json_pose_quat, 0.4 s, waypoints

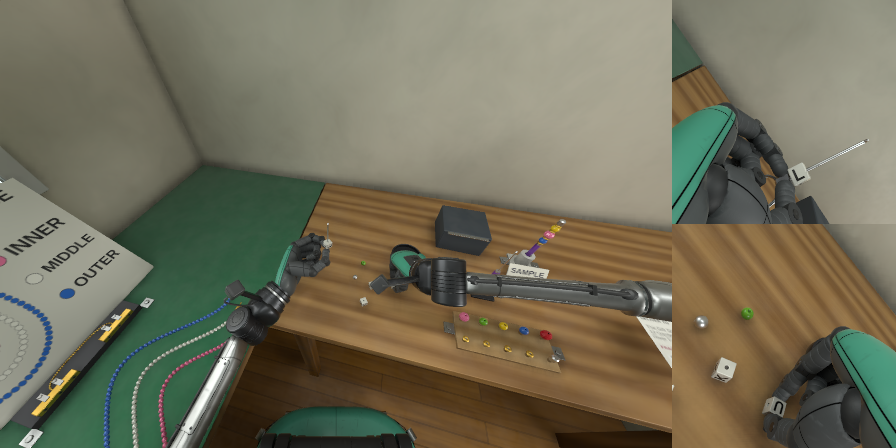R 429 -148 775, 1 0 -100, 99 11 1, 2, tips 15 34 124, 16 58 126, 7 44 72, -10 40 64, -21 39 58. L 452 12 892, 26 -95 19, -97 -26 1, 0, tips 18 -37 106, 19 -56 108, 7 -44 67, -10 -42 60, -22 -41 54. Base. Head 0 38. Camera 147 0 1281, 69 0 -72, 0 -100 0
{"right": {"position": [0.429, -0.148, 0.775], "rotation": [0.002, 0.668, 0.744, 0.003], "gripper": 0.002, "thumb": [0.015, 0.034, 0.124], "index": [0.016, 0.058, 0.126], "middle": [0.007, 0.044, 0.072], "ring": [-0.010, 0.040, 0.064], "little": [-0.021, 0.039, 0.058]}, "left": {"position": [0.452, 0.012, 0.892], "rotation": [0.471, 0.506, -0.385, 0.611], "gripper": 0.000, "thumb": [0.018, -0.037, 0.106], "index": [0.019, -0.056, 0.108], "middle": [0.007, -0.044, 0.067], "ring": [-0.010, -0.042, 0.060], "little": [-0.022, -0.041, 0.054]}, "base": [0.000, 0.000, 0.000], "head": [0.001, 0.663]}

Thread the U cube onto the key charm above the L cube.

{"right": {"position": [0.429, -0.147, 0.795], "gripper": 0.000, "thumb": [0.016, 0.044, 0.122], "index": [0.017, 0.048, 0.123], "middle": [0.007, 0.044, 0.068], "ring": [-0.010, 0.040, 0.060], "little": [-0.021, 0.040, 0.055]}, "left": {"thumb": [0.018, -0.040, 0.104], "index": [0.019, -0.053, 0.107], "middle": [0.007, -0.044, 0.066]}}
